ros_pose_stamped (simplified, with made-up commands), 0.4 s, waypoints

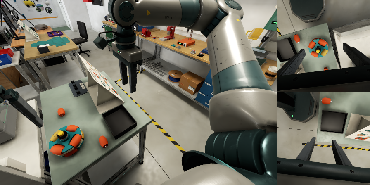R 460 -189 317, 0 0 -100, 100 7 0, 55. L 450 204 306, 0 0 -100, 0 100 0, 128. Base. Head -31 42. Camera 128 -40 608, 63 -38 -68, -51 -86 0
right_pose: {position: {x: 0.4601, y: -0.1892, z: 0.3166}, orientation: {x: 0.682, y: 0.731, z: 0.000, w: 0.001}}
right_gripper: {position: 0.0550}
left_pose: {position: {x: 0.4496, y: 0.2039, z: 0.3060}, orientation: {x: 0.000, y: -1.000, z: 0.002, w: 0.000}}
left_gripper: {position: 0.1280}
base: {forward: 0.0000, left: 0.0000, turn_left: 0.000}
head: {pan: -0.537, tilt: 0.740}

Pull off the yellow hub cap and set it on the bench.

right_pose: {position: {x: 0.4595, y: -0.1897, z: 0.3167}, orientation: {x: 0.682, y: 0.731, z: 0.000, w: 0.000}}
left_pose: {position: {x: 0.4490, y: 0.2032, z: 0.3063}, orientation: {x: 0.000, y: -1.000, z: 0.001, w: 0.000}}
base: {forward: 0.0088, left: 0.0288, turn_left: -0.050}
